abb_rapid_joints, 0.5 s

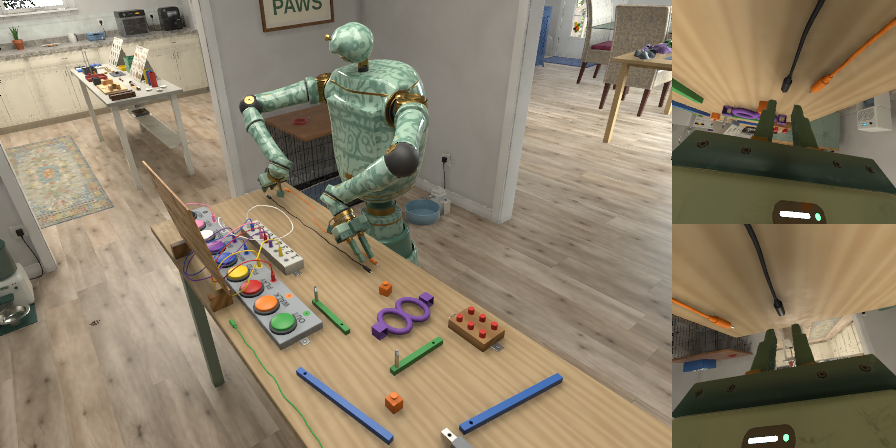R joints 94 26 -127 111 117 -126 45, 376 -271 49, -1 -71 -71, 100 0 -1, 23. L joints 93 46 -127 115 103 -125 32, 375 378 50, -2 71 -71, -100 0 2, 22. Torso joints 323. Base. Camera 1063 1287 836, -47 -73 -50, -82 57 -6
T_ROB_R: MoveAbsJ [93.8,26.2,-126.8,110.7,116.6,-125.8,45.5], vmax, fine, tool0;
T_ROB_R: g_MoveTo 22.5;
T_ROB_L: MoveAbsJ [93.2,46.2,-126.7,114.8,102.7,-124.8,31.8], vmax, fine, tool0;
T_ROB_L: g_MoveTo 22.4;
Set_torso [322.7];
Set_base [0.0,0.0,0.0];

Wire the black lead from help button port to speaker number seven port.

T_ROB_R: MoveAbsJ [88.7,24.8,-126.6,106.0,111.9,-123.8,43.6], vmax, fine, tool0;
T_ROB_R: g_MoveTo 22.6;
T_ROB_L: MoveAbsJ [87.8,44.2,-126.1,110.0,97.1,-121.4,30.1], vmax, fine, tool0;
T_ROB_L: g_MoveTo 22.6;
Set_base [0.0,-0.1,0.0];
